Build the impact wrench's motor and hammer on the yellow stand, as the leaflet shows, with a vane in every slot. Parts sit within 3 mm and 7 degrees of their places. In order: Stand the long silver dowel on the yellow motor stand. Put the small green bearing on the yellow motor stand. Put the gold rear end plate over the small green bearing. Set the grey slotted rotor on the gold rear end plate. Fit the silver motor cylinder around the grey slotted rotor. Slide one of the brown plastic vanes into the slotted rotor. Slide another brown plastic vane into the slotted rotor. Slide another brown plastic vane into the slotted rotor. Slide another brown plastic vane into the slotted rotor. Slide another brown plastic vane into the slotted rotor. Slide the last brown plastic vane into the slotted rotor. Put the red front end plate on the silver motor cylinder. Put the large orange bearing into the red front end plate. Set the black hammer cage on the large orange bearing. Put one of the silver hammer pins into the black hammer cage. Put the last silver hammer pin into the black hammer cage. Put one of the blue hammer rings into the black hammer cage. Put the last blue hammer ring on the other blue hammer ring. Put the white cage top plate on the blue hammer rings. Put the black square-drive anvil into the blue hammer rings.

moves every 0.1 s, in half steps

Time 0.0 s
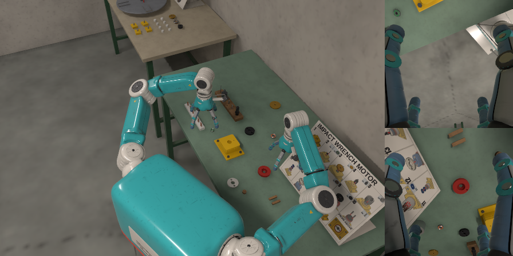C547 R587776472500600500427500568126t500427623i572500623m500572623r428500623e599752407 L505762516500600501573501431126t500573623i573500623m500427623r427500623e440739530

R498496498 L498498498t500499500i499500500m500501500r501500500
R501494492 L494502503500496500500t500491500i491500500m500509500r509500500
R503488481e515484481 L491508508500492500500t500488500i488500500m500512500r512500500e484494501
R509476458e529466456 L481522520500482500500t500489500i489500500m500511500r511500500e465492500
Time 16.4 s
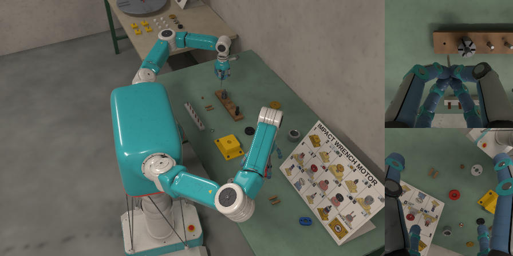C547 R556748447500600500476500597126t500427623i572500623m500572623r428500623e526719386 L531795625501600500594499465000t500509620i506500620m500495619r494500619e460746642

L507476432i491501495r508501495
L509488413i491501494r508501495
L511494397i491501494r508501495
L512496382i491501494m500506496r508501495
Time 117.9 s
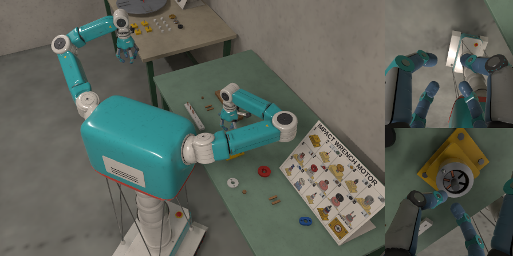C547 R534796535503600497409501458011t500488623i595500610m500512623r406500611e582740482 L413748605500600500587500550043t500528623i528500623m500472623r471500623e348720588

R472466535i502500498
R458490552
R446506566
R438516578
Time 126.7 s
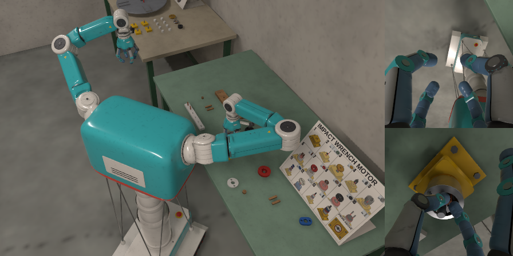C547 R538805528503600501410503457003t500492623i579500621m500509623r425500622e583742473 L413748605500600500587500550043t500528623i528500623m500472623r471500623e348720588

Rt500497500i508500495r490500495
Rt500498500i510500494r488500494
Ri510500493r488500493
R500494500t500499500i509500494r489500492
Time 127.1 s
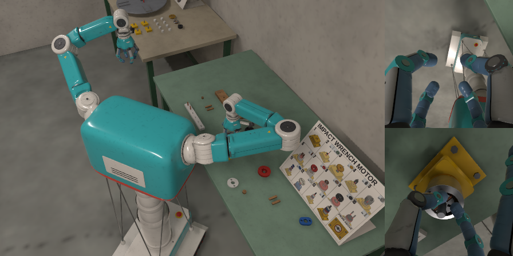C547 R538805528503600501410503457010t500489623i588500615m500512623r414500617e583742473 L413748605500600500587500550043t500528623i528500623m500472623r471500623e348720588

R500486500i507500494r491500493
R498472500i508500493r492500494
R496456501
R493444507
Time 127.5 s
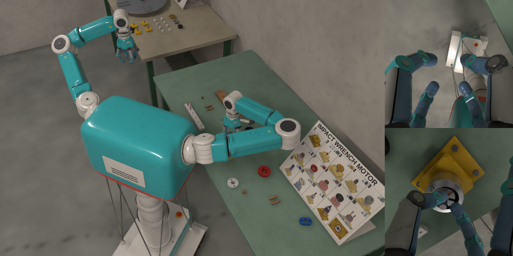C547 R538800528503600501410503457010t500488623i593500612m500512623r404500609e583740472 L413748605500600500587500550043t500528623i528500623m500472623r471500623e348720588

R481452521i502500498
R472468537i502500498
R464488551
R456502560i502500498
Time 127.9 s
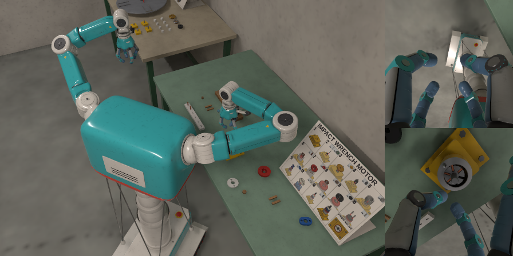C547 R533794536503600501410503457010t500488623i592500612m500512623r404500609e581739483 L413748605500600500587500550043t500528623i528500623m500472623r471500623e348720588

R446510574
R438514586500502500500i502500498e458512609
R432516591i502500498e448514608
R432516591e442520601
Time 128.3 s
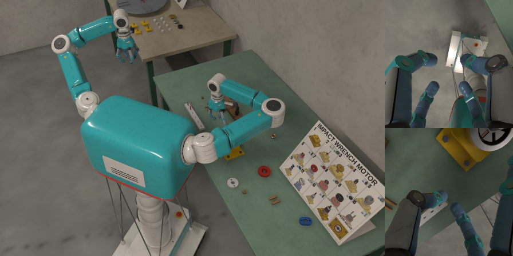C547 R522797551503600500409503458010t500488623i591500613m500512623r404500609e572743505 L413748605500600500587500550043t500528623i528500623m500472623r471500623e348720588

R434518590e435518592
R435518592502502502500
R432518591i504500497
R434518588500500502500
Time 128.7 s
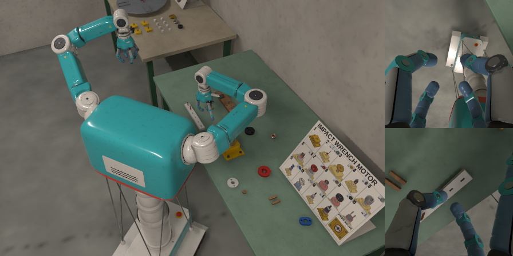C547 R505802573502600500409502458010t500488623i590500614m500512623r404500609e557747524 L413748605500600500587500550043t500528623i528500623m500472623r471500623e347720588

R438516586501500504500
R441516581i503500497
R451516567i503500497
R459520556i503500497
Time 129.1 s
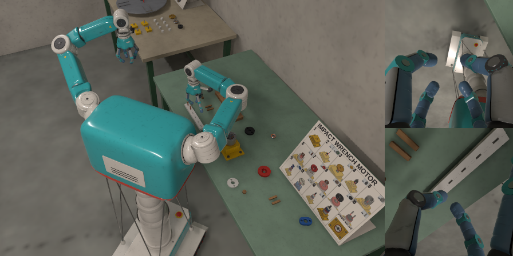C547 R492807591501600500409501459010t500488623i593500612m500512623r404500609e539751536 L413748605500600500587500550043t500528623i528500623m500472623r471500623e347720588

R472530539502502502500i502500498
R482540523
R492534510
R498520502i502500498
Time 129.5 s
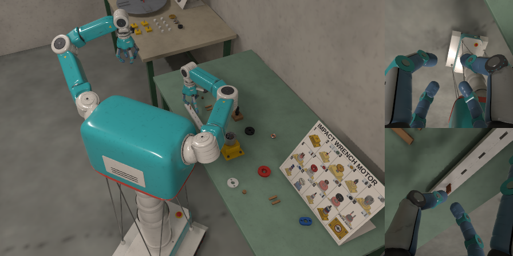C547 R488815597500600500409500459010t500488623i592500612m500512623r404500609e531755539 L413748605500600500587500550043t500528623i528500623m500472623r471500623e347720588

R500508500i502500498
Ri502500498
R500496498
hold
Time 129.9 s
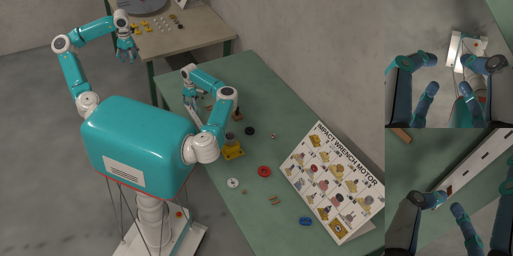C547 R488816597500600500409500459010t500488623i590500614m500512623r404500609e531756539 L413748605500600500587500550043t500528623i528500623m500472623r471500623e347720588

R500498498t500498500m500502500
R500508498
R500520498500498500500
R500524498
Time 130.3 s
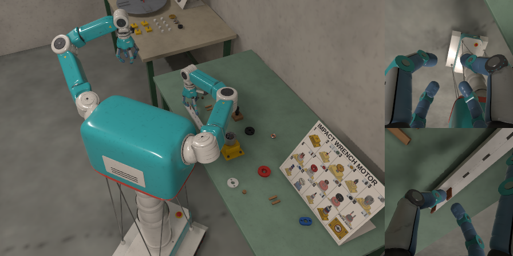C547 R488819597500600500409500459014t500486623i590500614m500513623r404500609e531758538 L413748605500600500587500550043t500528623i528500623m500472623r471500623e347720588

R498518498
R498508498
hold
hold
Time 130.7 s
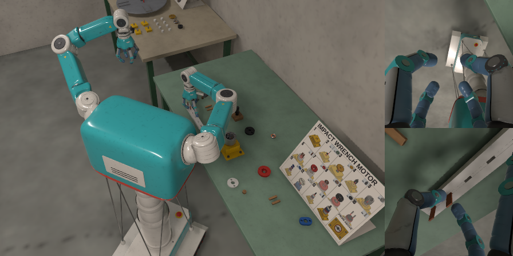C547 R488822597500600500409500459014t500486623i590500614m500514623r404500609e530759538 L413748605500600500587500550043t500528623i528500623m500472623r471500623e347720588

hold
Rt500505500i506500495m500495500
hold
R500496498t500505500m500494500
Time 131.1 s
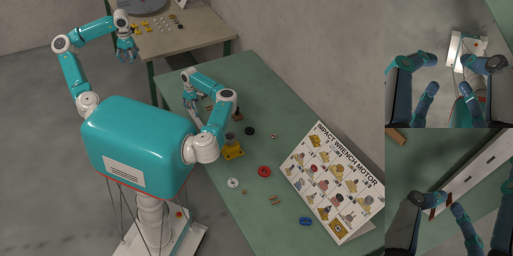C547 R488822597500600500409500459008t500489623i593500611m500511624r404500609e530759538 L413748605500600500587500550043t500528623i528500623m500472623r471500623e347720588

Rt500505500m500494500
Rt500505500m500494500
Rt500505500i501500499m500494499
Rt500502499m500496498
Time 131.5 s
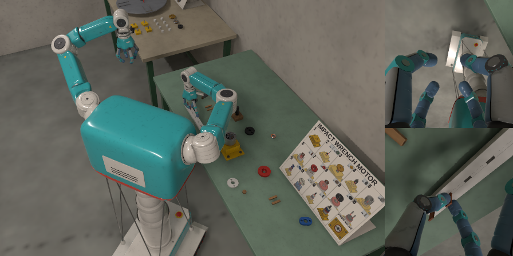C547 R488822597500600500409500459000t500493624i596500609m500507624r404500609e530759538 L413748605500600500587500550043t500528623i528500623m500472623r471500623e347720588

Rt500504497i499500501m500491494r501500501
R500490498t500508494i496500503m500486490r504500504e500488502
R500478498t500509494i494500505r507500505
R500460498i494500505m500487492r506500505
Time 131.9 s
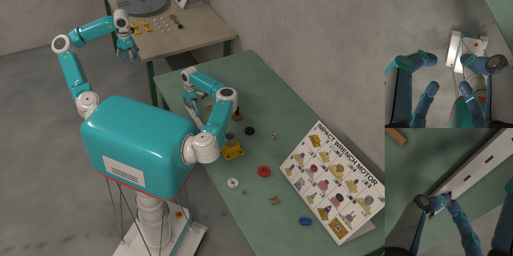C547 R488820597500600500409500459000t500494623i592500612m500505623r407500612e531757538 L413748605500600500587500550043t500528623i528500623m500472623r471500623e348720588

R499448496500502500500t500509495i495500504r505500504
R506448489500508500500i495500504r506500504
R514456477500520500500
R527466459500536500500
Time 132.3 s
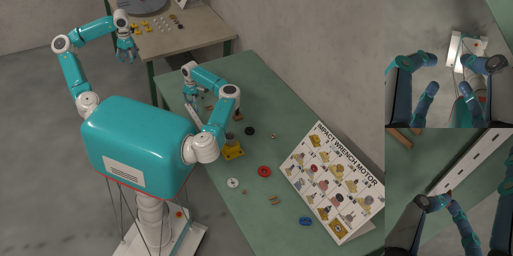C547 R489810594500600500406500465000t500494623i587500616m500505623r415500617e535752537 L413748605500600500587500550043t500528623i528500623m500472623r471500623e348720588

R538468439500554500500i498500501r505500503
R551468420498570500500r506500503
R561466408498580500500e591476440
R565464404498586500500i497500502r504500502e588472432
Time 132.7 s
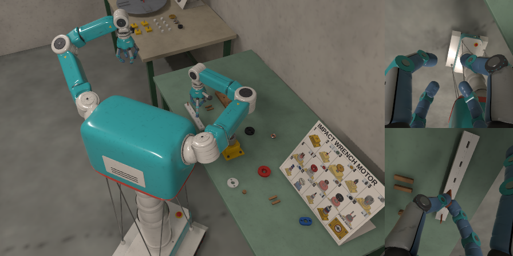C547 R500804579500600501401500513000t500494623i584500618m500505623r420500620e552749528 L413748605500600500587500550043t500528623i528500623m500472623r471500623e348720588

R564462402500590500500i496500502r504500502e584472423
R564464400500590500500e579476415
R566464399498590500500e570472409
R566464399498588500500i497500501
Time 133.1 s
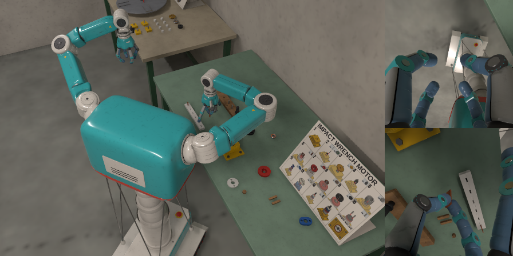C547 R515797558500600501431500572000t500494623i580500620m500505623r424500622e569743510 L413748605500600500587500550043t500528623i528500623m500472623r471500623e348720588

R563464404498586500500
R558466411498580502500i496500502r501500500
R550470422498570502500
R542482436498558500500
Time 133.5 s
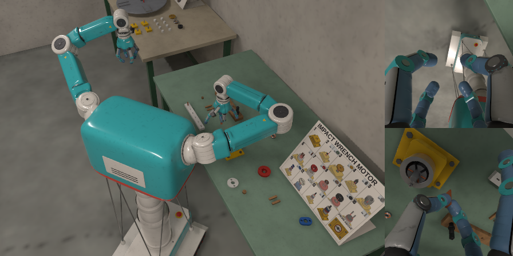C547 R528790539500600500482500598000t500494623i577500621m500505623r425500622e579737488 L413748605500600500587500550043t500528623i528500623m500472623r471500623e348720588

R536500447500548498500
R528522461500536500500
R514540477498520500500
R507540491498508500500
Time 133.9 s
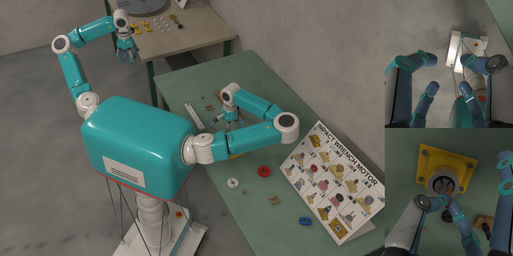C547 R534795531500600500509500600000t500494623i576500622m500505623r425500622e582737477 L413748605500600500587500550043t500528623i528500623m500472623r471500623e348720588

R500530498
R500516498
R500504498
hold
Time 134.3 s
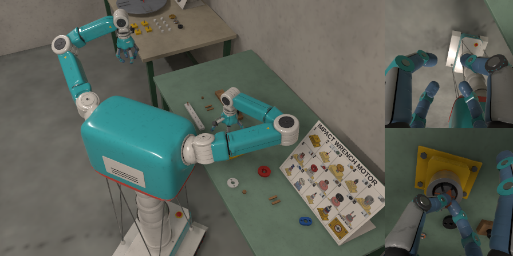C547 R534800530500600500510500599000t500494623i576500622m500505623r425500622e582740477 L413748605500600500587500550043t500528623i528500623m500472623r471500623e348720588

hold
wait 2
R498498500500498500500
R498498500498498500500
R498498500498498500500
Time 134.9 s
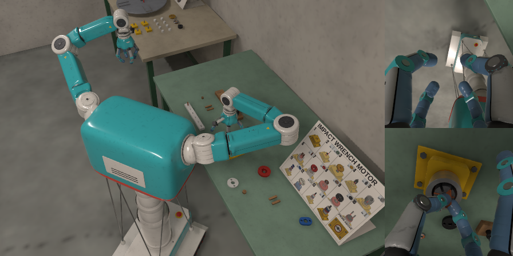C547 R534800531500600499509501600000t500494623i576500622m500505623r425500622e582740477 L413748605500600500587500550043t500528623i528500623m500472623r471500623e348720588

hold
R498498500500498500500
R498500500
R498500500
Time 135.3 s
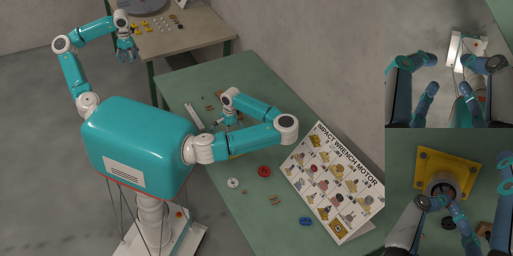C547 R534800531500600499508502600000t500494623i576500622m500505623r425500622e582740478 L413748605500600500587500550043t500528623i528500623m500472623r471500623e348720588

R498500500
R500502500m500488493
R500502500
R500502500
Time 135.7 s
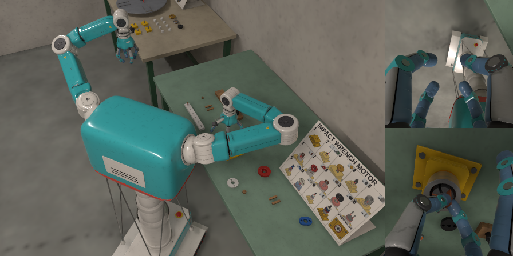C547 R533801531500600498508502600000t500494623i576500622m500506623r425500622e582741479 L413748605500600500587500550043t500528623i528500623m500472623r471500623e348720588

R500504500
R500510498
R500514498
R502514498
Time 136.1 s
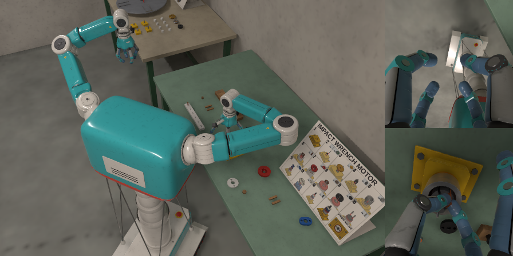C547 R533804531500600499508502600000t500494623i576500622m500506623r425500622e582742479 L413748605500600500587500550043t500528623i528500623m500472623r471500623e348720588

R502510498
R500504498
Re498494502
hold
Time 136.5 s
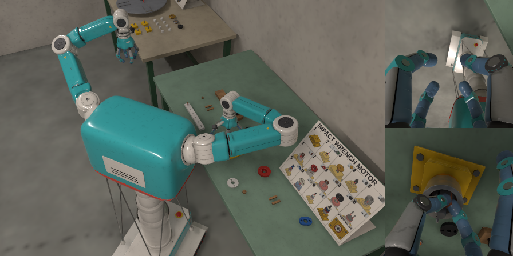C547 R534806531500600498508502600000t500494623i576500622m500506623r425500622e582743479 L413748605500600500587500550043t500528623i528500623m500472623r471500623e348720588

hold
R500496498498500500500t500507496m500491495
Rt500502499m500497499
Rt500499500m500501500
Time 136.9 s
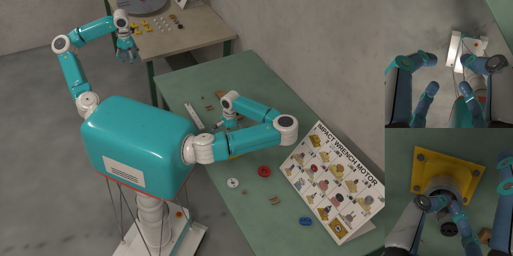C547 R534806531499600498508502600000t500494623i576500622m500506623r425500622e582742479 L413748605500600500587500550043t500528623i528500623m500472623r471500623e348720588

Rt500498500m500502500
Rt500497499m500503499
Rt500496500m500504500
Ri501500499m500504500r499500499
